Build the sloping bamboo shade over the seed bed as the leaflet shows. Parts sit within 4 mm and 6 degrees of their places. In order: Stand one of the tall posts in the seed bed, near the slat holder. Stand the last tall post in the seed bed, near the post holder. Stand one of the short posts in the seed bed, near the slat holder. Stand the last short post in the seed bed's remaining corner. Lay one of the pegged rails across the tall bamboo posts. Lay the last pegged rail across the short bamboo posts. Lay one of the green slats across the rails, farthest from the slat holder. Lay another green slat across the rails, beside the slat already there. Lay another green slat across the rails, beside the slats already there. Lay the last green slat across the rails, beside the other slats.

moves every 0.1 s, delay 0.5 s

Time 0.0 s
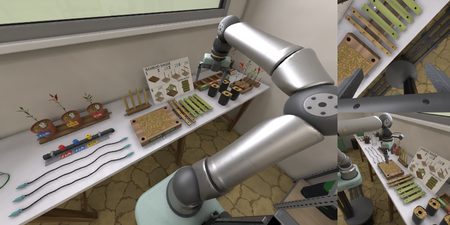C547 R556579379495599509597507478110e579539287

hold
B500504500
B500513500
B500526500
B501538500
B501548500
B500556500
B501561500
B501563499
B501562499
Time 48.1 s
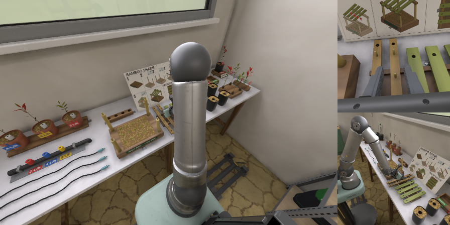C547 R498648395459562567586501552035e516530318

hold
hold
R500500500500500500477
hold
hold
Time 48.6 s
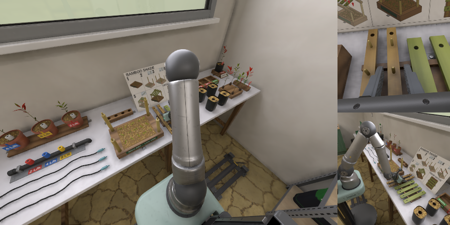C547 R497658396460562567586500551035e513536327

hold
R500498500
R500489500
R500478500
R499470500500499500500
R495466500500496500500
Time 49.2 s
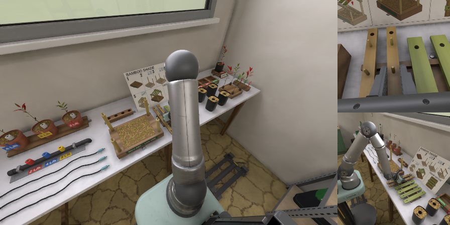C547 R497658396460562567586500551021e513536327

R489462500500491500500
R482459500500487500500
R477459500500484500500
R475459500500482501500
R475459499500481501500
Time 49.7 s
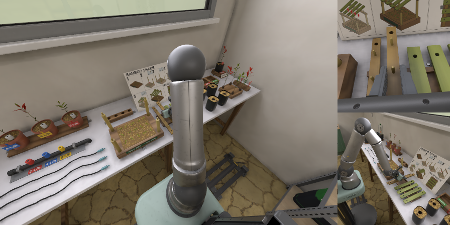C547 R496645396458562566584500554021e516529316

R475459498500481500500
R475459498500481500500
R475461498500481500500
R475464496500480500500
R474469493500480500500
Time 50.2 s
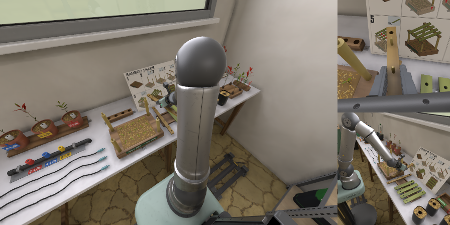C547 R484623396440561551565500576021e519523302

R474475490500481500500
R473481487500482501500
R473487484500481501500
R472493482500481500500
R472498479500481500500
